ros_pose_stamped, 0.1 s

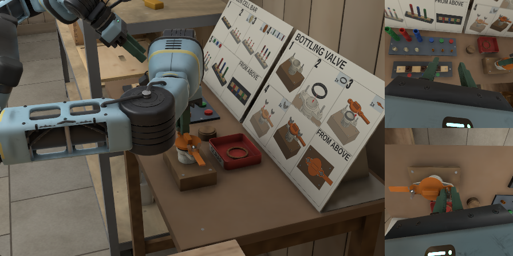R 538 -31 101, 0 -2 -100, -24 97 -2, 13. L 506 234 201, 67 -14 -73, -20 -98 0, 48. Base. Camera 227 -1070 691, 27 83 -48, 95 -32 -2
right_pose: {position: {x: 0.5383, y: -0.0310, z: 0.1007}, orientation: {x: -0.119, y: 0.993, z: -0.008, w: 0.000}}
right_gripper: {position: 0.0129}
left_pose: {position: {x: 0.5057, y: 0.2344, z: 0.2008}, orientation: {x: 0.926, y: -0.095, z: 0.364, w: 0.037}}
left_gripper: {position: 0.0479}
base: {forward: 0.0000, left: 0.0000, turn_left: 0.000}

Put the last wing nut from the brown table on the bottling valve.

right_pose: {position: {x: 0.5384, y: -0.0311, z: 0.0997}, orientation: {x: -0.010, y: 1.000, z: -0.008, w: -0.001}}
right_gripper: {position: 0.0000}
left_pose: {position: {x: 0.5058, y: 0.2344, z: 0.2007}, orientation: {x: 0.926, y: -0.095, z: 0.363, w: 0.037}}
left_gripper: {position: 0.0474}
base: {forward: 0.0000, left: 0.0001, turn_left: 0.000}
